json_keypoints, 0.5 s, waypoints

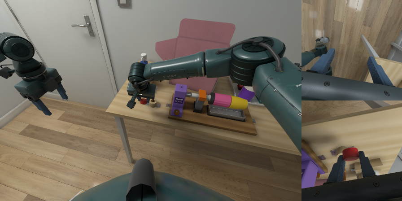R 558 7 95, 39 -6 -92, 23 97 4, 32. L 461 330 179, 0 0 -100, 96 -28 -1, 74. Base. Head -3 44. Camera 111 -4 522, 71 -4 -70, -5 -100 0
{"right": {"points": [511.4, 13.8, 205.0, 551.9, -18.0, 93.6, 563.6, 32.1, 95.4]}, "left": {"points": [461.6, 329.6, 299.4, 506.1, 316.5, 179.2, 415.9, 343.1, 179.6]}, "base": [0.0, 0.0, 0.000], "head": [-0.049, 0.774]}

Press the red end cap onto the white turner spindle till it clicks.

{"right": {"points": [483.4, -159.7, 254.3, 481.0, -164.9, 134.0, 495.1, -149.6, 134.8]}, "left": {"points": [461.5, 329.4, 299.5, 506.1, 316.4, 179.3, 415.9, 343.1, 179.7]}, "base": [0.1, 0.2, 0.000]}
